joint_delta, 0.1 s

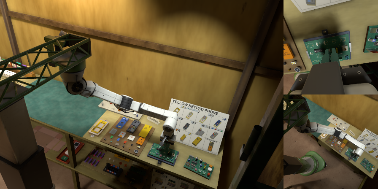R joints 35 52 64 62 -37 -91 -90, 562 -533 925, 14 0 -99, 4 -100 0, 9. Torso joints 592. Base. Camera -508 -770 2084, 76 32 -57, 43 -90 7

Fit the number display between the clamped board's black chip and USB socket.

R387474554629496456492535 T499 B500500500
